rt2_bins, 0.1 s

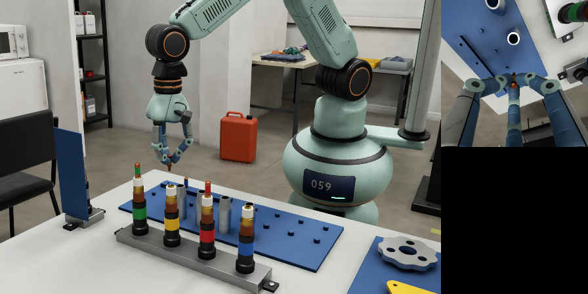R 440 -309 134, 0 0 -100, 37 -93 0, 5, tips 0 -11 146, 9 5 146, -9 5 146. Base. Camera 1252 136 469, -88 -35 -32, -37 93 2

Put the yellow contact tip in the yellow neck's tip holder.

0 144 137 135 128 128 128 255 128 128 128 128 128 128 128 128 128 128 128 128
